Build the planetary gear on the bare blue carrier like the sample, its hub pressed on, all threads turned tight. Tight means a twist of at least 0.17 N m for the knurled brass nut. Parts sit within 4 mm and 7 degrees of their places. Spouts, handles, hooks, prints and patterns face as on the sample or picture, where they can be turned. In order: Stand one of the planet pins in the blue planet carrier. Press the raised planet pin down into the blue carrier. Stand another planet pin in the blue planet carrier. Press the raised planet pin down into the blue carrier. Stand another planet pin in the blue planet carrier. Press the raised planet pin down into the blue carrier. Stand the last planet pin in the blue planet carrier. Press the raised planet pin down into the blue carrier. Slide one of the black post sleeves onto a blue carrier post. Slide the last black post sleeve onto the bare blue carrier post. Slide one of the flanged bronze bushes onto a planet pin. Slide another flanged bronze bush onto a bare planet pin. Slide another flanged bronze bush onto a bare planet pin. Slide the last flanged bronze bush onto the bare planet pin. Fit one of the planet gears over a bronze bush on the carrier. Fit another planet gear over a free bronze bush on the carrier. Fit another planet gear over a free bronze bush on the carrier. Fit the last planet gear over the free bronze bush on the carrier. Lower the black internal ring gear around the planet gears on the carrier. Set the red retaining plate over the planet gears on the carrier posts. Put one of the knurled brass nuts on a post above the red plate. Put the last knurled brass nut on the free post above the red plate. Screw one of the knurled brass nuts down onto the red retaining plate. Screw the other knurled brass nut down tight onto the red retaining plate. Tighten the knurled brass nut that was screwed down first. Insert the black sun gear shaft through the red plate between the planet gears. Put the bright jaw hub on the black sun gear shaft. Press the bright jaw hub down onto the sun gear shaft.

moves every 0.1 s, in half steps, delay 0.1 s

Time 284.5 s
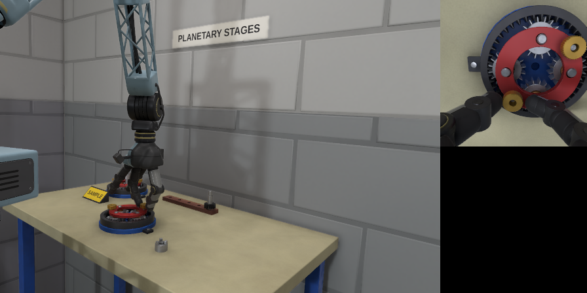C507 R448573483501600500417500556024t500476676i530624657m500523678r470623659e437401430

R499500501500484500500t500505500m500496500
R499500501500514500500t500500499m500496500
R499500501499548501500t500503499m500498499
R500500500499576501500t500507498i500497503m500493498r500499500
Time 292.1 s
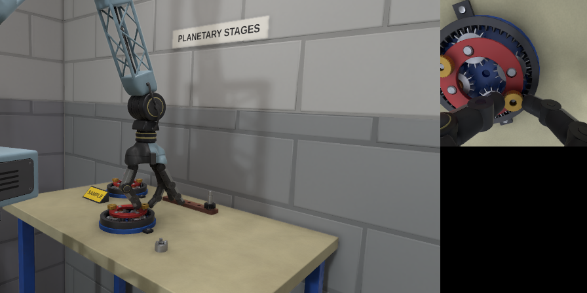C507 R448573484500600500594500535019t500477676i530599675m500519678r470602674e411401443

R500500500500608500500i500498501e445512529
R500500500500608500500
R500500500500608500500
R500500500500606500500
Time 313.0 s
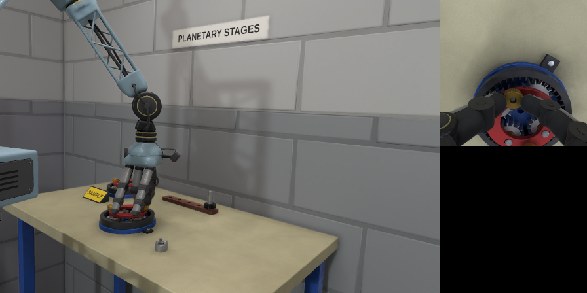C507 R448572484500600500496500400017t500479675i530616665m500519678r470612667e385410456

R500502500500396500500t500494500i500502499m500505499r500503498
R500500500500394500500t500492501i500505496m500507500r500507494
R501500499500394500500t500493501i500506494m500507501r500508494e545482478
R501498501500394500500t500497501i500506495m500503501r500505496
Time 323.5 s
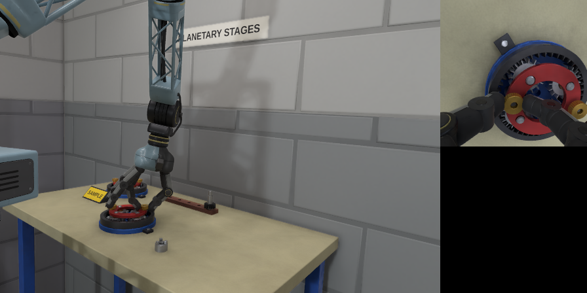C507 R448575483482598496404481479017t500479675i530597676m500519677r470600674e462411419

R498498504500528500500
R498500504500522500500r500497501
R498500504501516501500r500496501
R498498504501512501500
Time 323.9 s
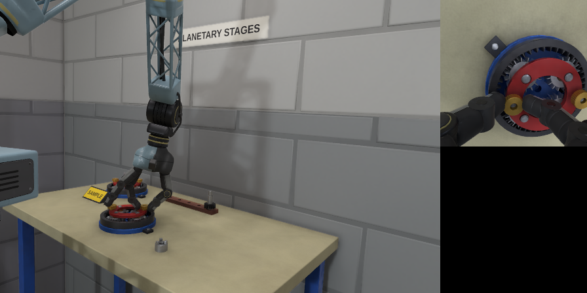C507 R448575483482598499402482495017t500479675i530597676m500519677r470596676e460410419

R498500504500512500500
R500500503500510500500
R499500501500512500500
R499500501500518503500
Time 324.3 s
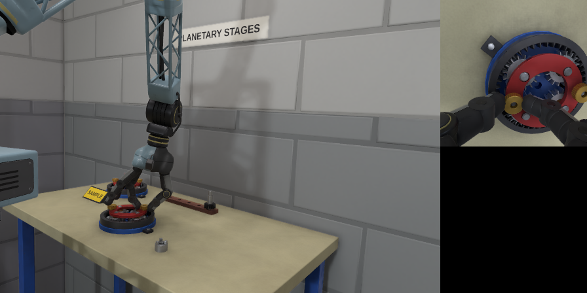C507 R448575483482598500402482503017t500479675i530597676m500519677r470594676e459409419

R499500501500526503500
R499500501500530500500
R499500501500530500500
R499500501500522500500
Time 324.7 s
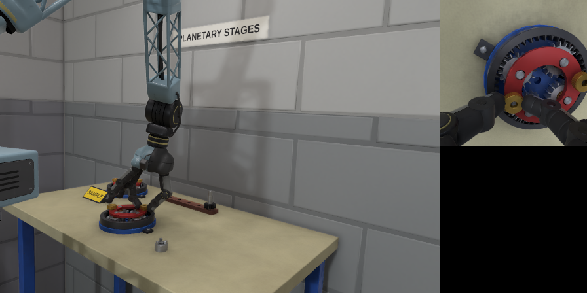C507 R448574483482598504404481522017t500479675i530597676m500519677r470594676e457408419

R500500500500516500500
R499500501500512500500
R499500501501512501500
R500500500501512501500
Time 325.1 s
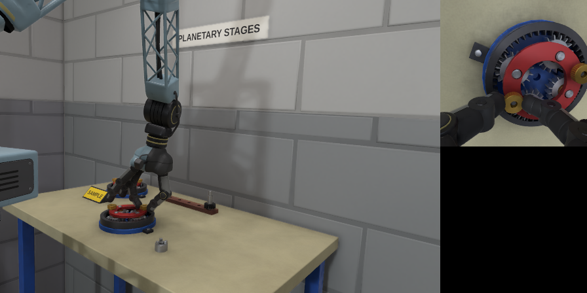C507 R448574483482598505406482530017t500479675i530597676m500519677r470594676e456407420

R500500500500512500500
R499500501500510500500
R499500501500510500500
R500500500499512501500
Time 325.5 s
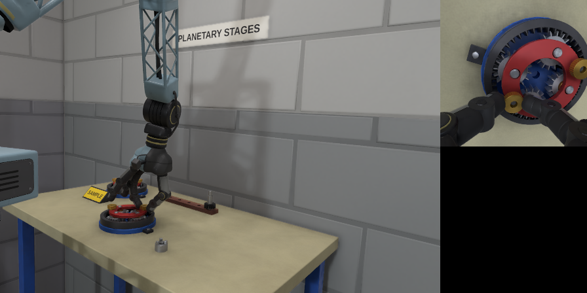C507 R448574483483598507409481537017t500479675i530597676m500519677r470594676e455406419

R499500501499512501500
R500500500500498500500
hold
hold
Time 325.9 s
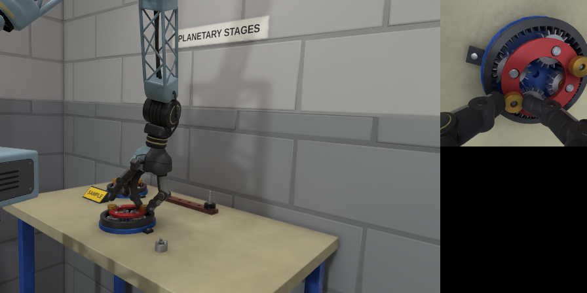C507 R448574483483598507409481537017t500479675i530597676m500519677r470594676e455406420

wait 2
Rt500522491m500466482
R500498500t500509497m500486495
Rt500499500m500500501
Rm500501500
hold
Rt500500499m500500499
Rt500498499i500503498m500502499r500504498
R500498500t500494500i500510494m500505500r500512495
R500486500t500493500i500517490m500505500r500519490
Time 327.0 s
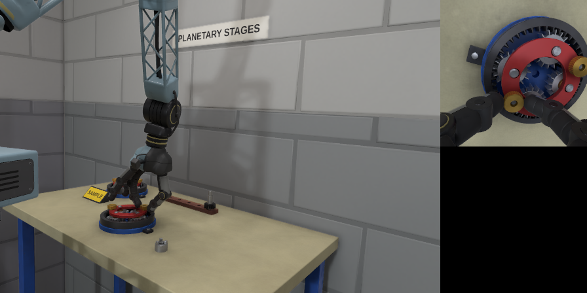C507 R448574483483598507409481538024t500476675i530598675m500523678r470596675e455406419

R499474499500502500500t500497501i500516490m500502501r500516490
R493468498500512500500i500516489m500501500r500516489
R490470498500526500500i500512491r500512491
R485476498500534500500i500508493r500509493
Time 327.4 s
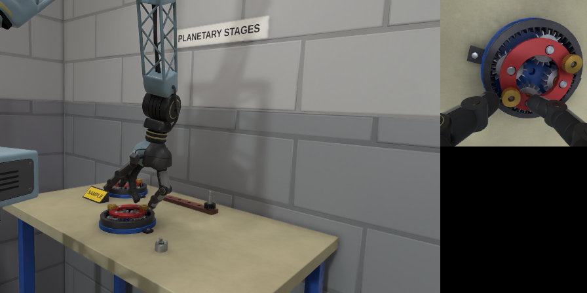C507 R447569483483598508412481543032t500471676i530619662m500526678r470618663e451401416

R483484496500536500500r500505496
R483490496500538500500i500503497
R485492498500540500500
R483494496500538500500
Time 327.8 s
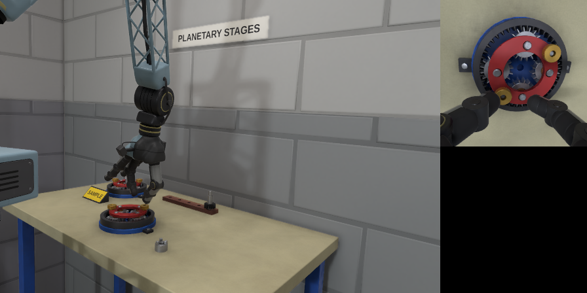C507 R444566483486598512425481563032t500472676i530620661m500527678r470625657e445398416

R482494498500538500500i500505496
R483496496500538500500
R483496496500538500500i500503497
R482496498500538500500i500500499
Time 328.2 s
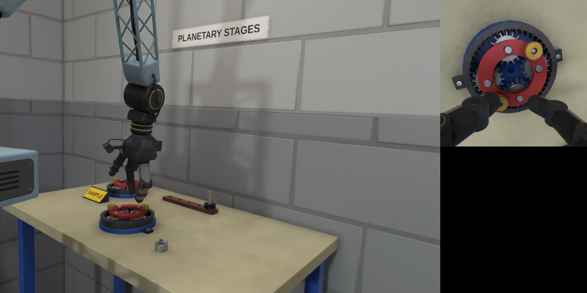C507 R441565482490598516449481584032t500472676i530625657m500527678r470625657e435394418

R483496499500538500500
R483498496499538501500
R483498496500538500500i500501500
R482500498500538500500
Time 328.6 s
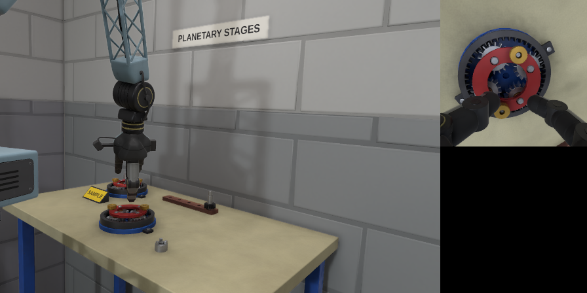C507 R437564482495598518475482595032t500472676i530624657m500527678r470625657e427391420

R482500498500538500500
R482500498500538500500
R483500499500538500500
R482502498500538500500
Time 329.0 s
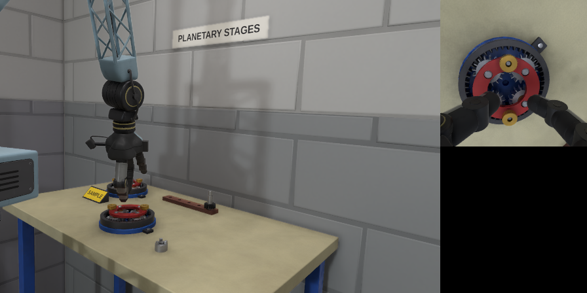C507 R434564481500598519502481598032t500472676i530625657m500527678r470625657e418390424

R483504496500538500500
R483504496500538500500
R483506499500538500500
R483508499499538499500
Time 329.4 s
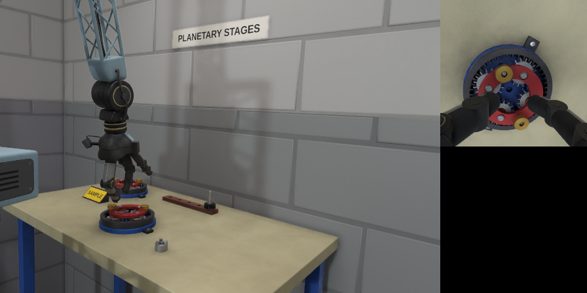C507 R430565481505598518530481593032t500472676i530625657m500527678r470625657e408390428

R483508496499538499500
R482510498500536500500
R485514498500536500500
R487518498500532500500
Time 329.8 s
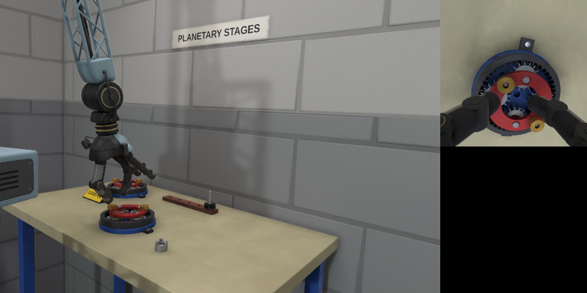C507 R427567480509598516555481582032t500472676i530625657m500527678r470625657e397391433

R487520498500528500500
R493522498500518500500
R496520501500510500500
R497514500
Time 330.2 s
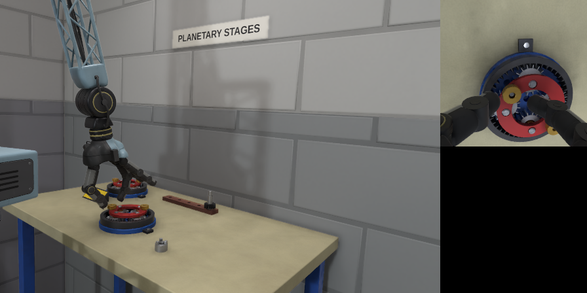C507 R425571480512598514568482571032t500472676i530625657m500527678r470625657e394394438

hold
hold
hold
R500504503499500499500
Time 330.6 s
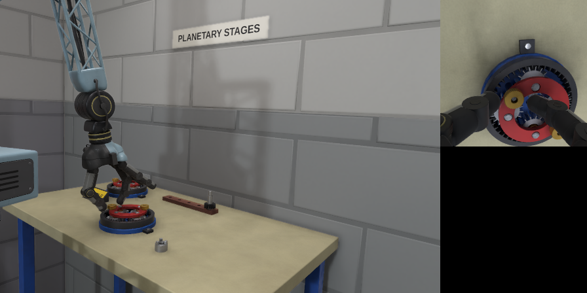C507 R424572480512598514569482570032t500472676i530625657m500527678r470625657e394395438

R501510504
R501510504497498500500
R501508501
R500502500500500500500
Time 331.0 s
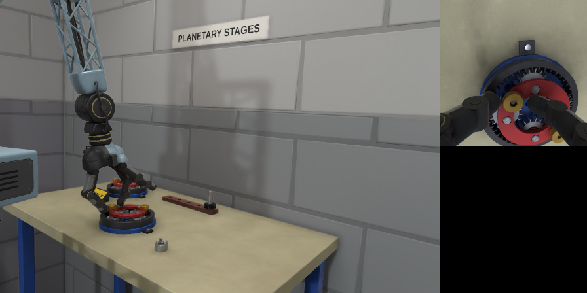C507 R425574481512598512568482571032t500472676i530625657m500527678r470625657e393397441

R500500500
hold
hold
Rt500503500m500497500
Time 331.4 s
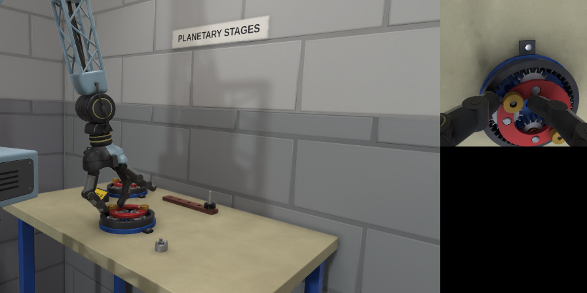C507 R425574481513598513569482571032t500472676i530625657m500527678r470625657e393397441

Rt500505500m500495500
Rt500505500
Rt500505500m500495500
Rt500500499m500495500
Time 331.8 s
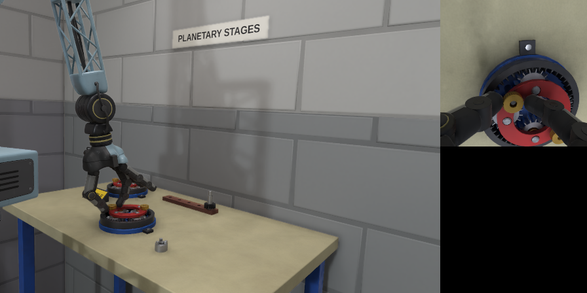C507 R425574481513598513569482571024t500475676i530625657m500522678r470625657e393397441

R500500500t500501500m500499500
Rt500511496i500498502m500485494r500498501
Rt500522491i500495505m500470485r500495504
Rt500529486i500491508m500459477r500493506
R500500500500506500500t500528487i500491507r500492506
R500500500500514500500i500492506r500492506
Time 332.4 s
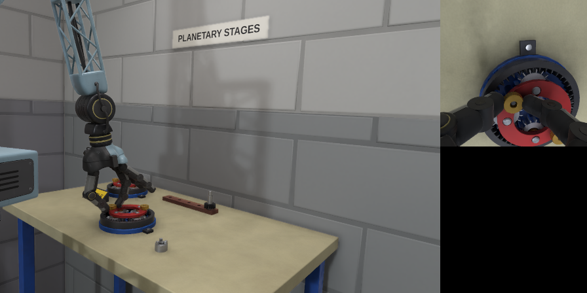C507 R424574481513598513569482570018t500478675i530618663m500519677r470619662e393397441

R500498500500522500500i500492506r500492506
R500498500501528499500i500492505r500492505
R500498500501530499500i500492505r500492505
R500498500500530500500i500495503r500492505
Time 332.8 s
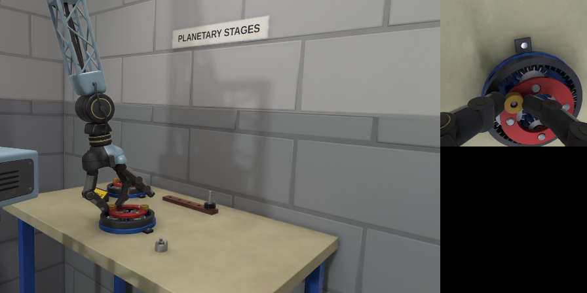C507 R424574481515598511580482558018t500479675i530608670m500520677r470608669e386398443

R500500500499530499500i500494503r500492505
R500500500499530499500
R500498503500530500500
R501500501500530500500t500526488i500495502
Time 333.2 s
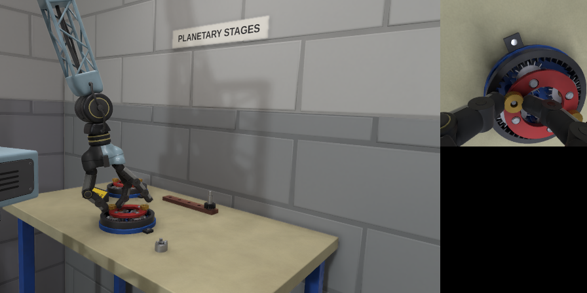C507 R424574481516598507590482539017t500479675i530601674m500519677r470600674e377400445

R500500500500530497500
R500500500500530497500i500495502r500499500
R500500500500530500500
R501500499500532500500
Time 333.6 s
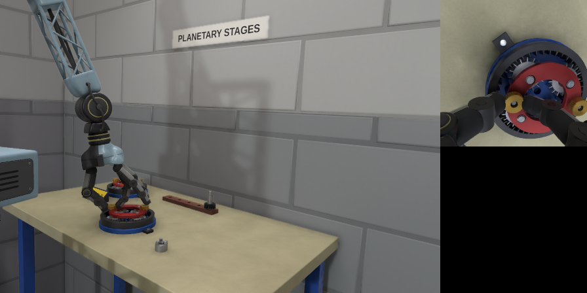C507 R424574481518598503597482518017t500479675i530596675m500519677r470599675e368404447

R501500499499532499500r500497501e451522512
R501500501499530499500
R501500501500530500500e456524511
R501500499501530499500
